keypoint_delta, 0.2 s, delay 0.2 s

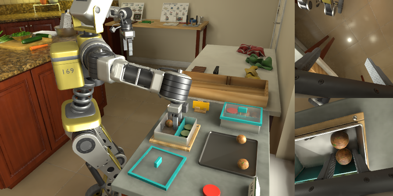R 114 612 930, 0 100 0, 41 0 91, 41. L -127 388 1388, 0 100 0, -32 0 95, 110. Base. Camera 637, -2 45 89, 100 4 0

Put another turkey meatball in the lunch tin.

R524436488499500501499500501 L500500500 B500500500
